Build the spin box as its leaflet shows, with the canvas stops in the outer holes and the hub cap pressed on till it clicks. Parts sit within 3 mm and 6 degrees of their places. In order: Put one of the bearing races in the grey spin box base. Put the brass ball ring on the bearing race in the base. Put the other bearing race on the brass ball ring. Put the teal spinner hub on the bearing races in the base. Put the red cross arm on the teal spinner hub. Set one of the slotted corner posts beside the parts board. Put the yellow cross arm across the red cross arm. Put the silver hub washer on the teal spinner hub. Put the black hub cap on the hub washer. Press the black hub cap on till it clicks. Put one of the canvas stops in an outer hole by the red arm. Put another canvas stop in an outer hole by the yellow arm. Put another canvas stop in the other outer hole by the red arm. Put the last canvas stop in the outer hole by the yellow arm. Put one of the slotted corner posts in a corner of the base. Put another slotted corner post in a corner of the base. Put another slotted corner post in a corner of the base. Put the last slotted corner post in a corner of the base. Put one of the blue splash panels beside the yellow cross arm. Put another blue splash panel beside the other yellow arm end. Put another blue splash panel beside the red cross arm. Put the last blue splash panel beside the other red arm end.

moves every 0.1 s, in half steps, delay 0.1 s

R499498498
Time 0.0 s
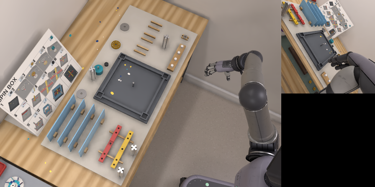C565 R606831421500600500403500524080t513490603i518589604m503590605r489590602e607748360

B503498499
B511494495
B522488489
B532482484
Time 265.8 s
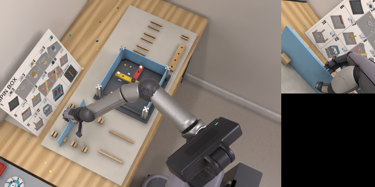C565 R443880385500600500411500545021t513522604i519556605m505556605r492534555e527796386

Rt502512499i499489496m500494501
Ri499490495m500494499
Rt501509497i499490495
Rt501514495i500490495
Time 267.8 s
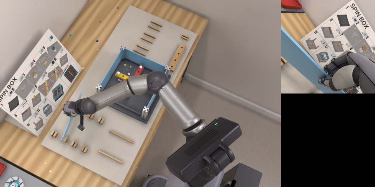C565 R446861386500600500407500537000t512533605i518543602m503546605r492534555e535785391

R564448525502452499500
R564456525502450499500
R563464523502450499500
R564468525501450502500
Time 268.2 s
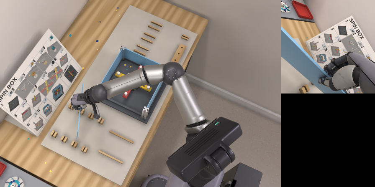C565 R456852391500600501401500512000t512533605i518543602m503546606r492534555e550783399

R564472525501450502500
R564474525502452499500
R564476525502450499500
R563478523502450499500
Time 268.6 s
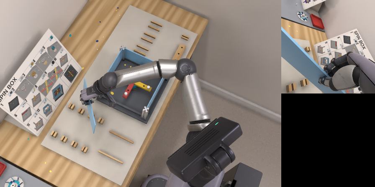C565 R467847395499600502401499484000t512533605i518543602m503546606r492534555e562788405

R564480525501450502500
R564480525501450502500
R564482525503450501500
R564484525503450501500
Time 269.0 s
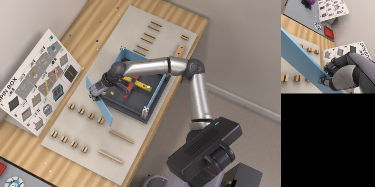C565 R477844400498600502410499457000t512533605i518543602m503546606r492534555e571793408

R562486526503450501500
R564486525500450500500
R564488525500452500500
R563492523500452500500
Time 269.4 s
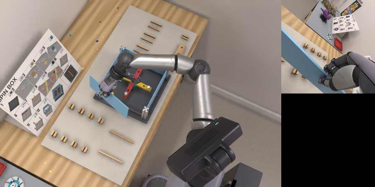C565 R487842404497600502425499434000t512533605i518543602m503546606r492534555e577795409

R561498524503452501500
R557506522502454499500
R546516519502464499500
R533524513502474499500
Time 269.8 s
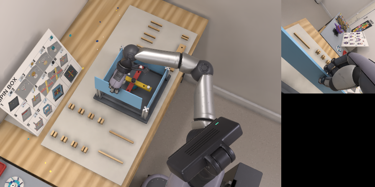C565 R497841409495600502445499416000t512533605i518543602m503546606r492534555e580797409

R520520507
R510512501502492499500
hold
hold
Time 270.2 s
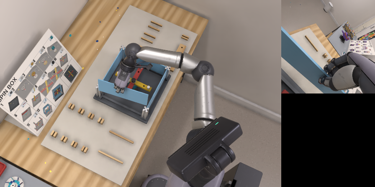C565 R502845410496600502455500411000t512533605i518543602m503546606r492534555e581798409

R499498498
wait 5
R498498497
hold
hold
hold
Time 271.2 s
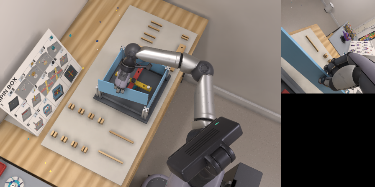C565 R501845410496600502456500410000t512533605i518543602m503546606r492534555e581798409

R498500497504504500500
R498500497508508498500
R497502495512512497500
R497502495512514497500
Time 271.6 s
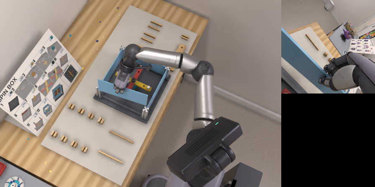C565 R501845410497600505454503411000t512533605i518543602m503546606r492534555e581798409

R495504496514514496500
R495506496512512497500
R498506497510508497500
R498508497e503508501
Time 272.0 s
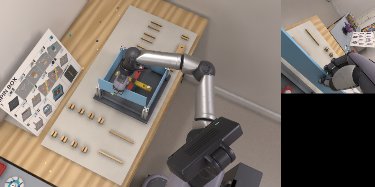C565 R501846410499599512447510416000t512533605i518543602m503546606r492534555e582798409

R501510497
R501510497
R501510497
R502508496
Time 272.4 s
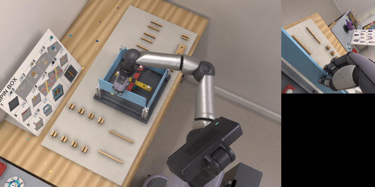C565 R501848410500599514446512416000t512533605i518543602m503546606r492534555e582799409

R504506495
R506504494
R504504495499500498500
R501504497498500497500
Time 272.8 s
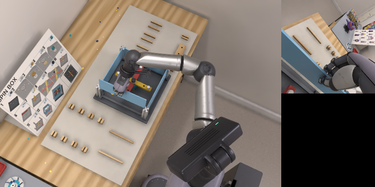C565 R501850410500599514447512416000t512533605i518543602m503546606r492534555e583799409

R497506499497500495500
R496508500
R494512501500500496500
R494512501500500496500
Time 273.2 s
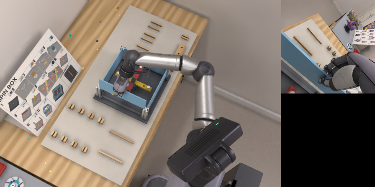C565 R501851410502599512447512416000t512533605i518543602m503546605r492534555e582799409

R496506500
hold
hold
hold
R501486497
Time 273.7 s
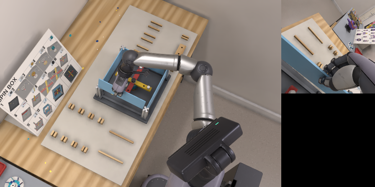C565 R500852410504599512447512416000t512533605i518543602m503546605r492534555e580799409

R501474497
R501462497
R501462497498500501500
R503470498493494504500
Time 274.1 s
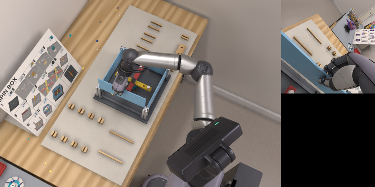C565 R500848410504599512447512416000t512533605i518543601m503546606r492534555e580798409

R503482498489488509500
R507490500486484511500
R507492500484484512500
R506494499489488509500
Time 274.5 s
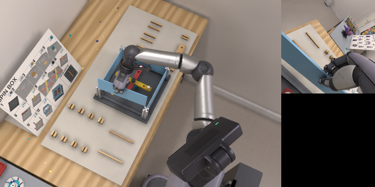C565 R501845410499600506452505412000t512533605i518543601m503546606r492534555e581798409

hold
hold
hold
hold
R501498497503502498500
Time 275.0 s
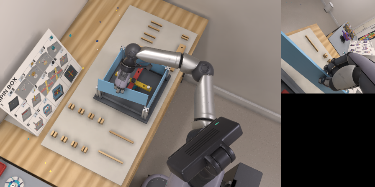C565 R502845410495600502455500410000t512533605i518543601m503546606r492534555e581799409

R500498496506506499500
R499498494511510498500
R498498492513512499500
R499498491514514496500
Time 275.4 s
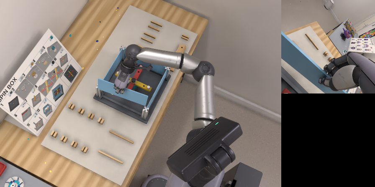C565 R501845410497600506452504412000t512533605i518543602m503546606r492534555e582799409

R499498491514514496500
R500498493514514496500
R500498493512512497500
hold
